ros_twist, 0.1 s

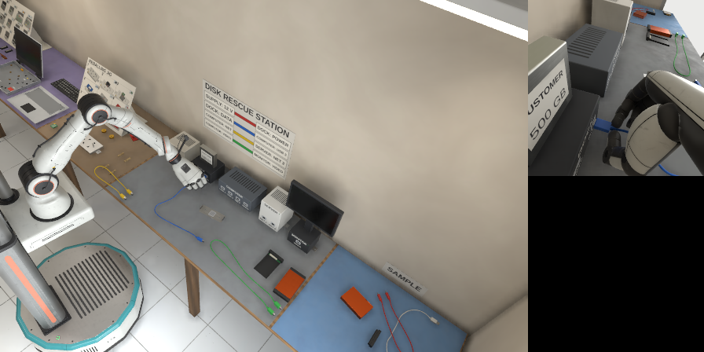R 712 -177 27, 38 2 -92, 2 -100 -1, 0, tips 24 47 155, 27 75 157, 9 62 105, -14 57 94, -30 55 85. Base. Camera -83 -1258 1550, 52 44 -73, 72 -69 11

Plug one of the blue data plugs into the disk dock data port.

twist: {linear: {x: 0.000, y: 0.000, z: 0.000}, angular: {x: -0.03, y: -0.03, z: 0.00}}
gripper: {position: 0.000}
thumb: {thumb_x: 0.015, thumb_y: 0.098, thumb_z: -0.060}
index: {index_x: 0.022, index_y: -0.093, index_z: -0.067}
middle: {middle_x: 0.000, middle_y: -0.005, middle_z: -0.018}
ring: {ring_x: 0.000, ring_y: 0.000, ring_z: -0.012}
little: {little_x: 0.005, little_y: 0.001, little_z: -0.017}
cmd_vel: {linear: {x: 0.000, y: 0.000}, angular: {z: 0.00}}
